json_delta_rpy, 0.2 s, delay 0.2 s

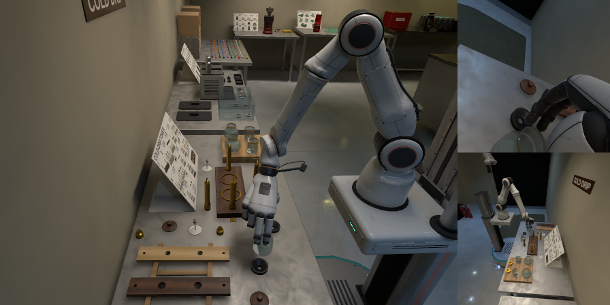R 432 12 97, 0 0 -100, 34 94 0, 69, tips 22 21 177, 33 112 178, 9 111 178, -14 57 94, -30 55 85. Base. Camera 618 702 840, -7 -85 -53, -100 6 3

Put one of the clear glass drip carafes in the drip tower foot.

{"arm": {"grip": 0.43, "thumb": {"thumb_x": 0.0, "thumb_y": 1.0, "thumb_z": 0.0}, "index": {"index_x": 0.0, "index_y": -2.2, "index_z": 0.0}, "middle": {"middle_x": 0.0, "middle_y": -2.3, "middle_z": 0.0}}}
